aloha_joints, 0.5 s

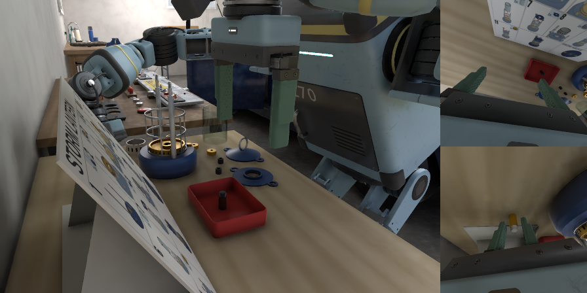R joints 119 29 -107 69 -53 65 101, 594 -128 29, -15 47 -87, -96 -29 0, 32. L joints 130 49 -79 107 -77 106 -119, 476 242 238, 0 0 -100, 0 -100 0, 110. Torso joints 372. Base. Camera 682 551 349, -44 -82 -36, -88 48 0
[2.275, 0.852, -1.373, 1.865, -1.347, 1.853, -2.084, 1.00, 2.084, 0.506, -1.872, 1.201, -0.933, 1.143, 1.766, 0.29, 0.372, 0.000, 0.000, 0.000]

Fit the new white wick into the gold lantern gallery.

[2.274, 0.852, -1.373, 1.865, -1.347, 1.853, -2.084, 1.00, 2.068, 0.502, -1.873, 1.193, -0.938, 1.131, 1.757, 0.00, 0.372, 0.000, 0.000, 0.000]
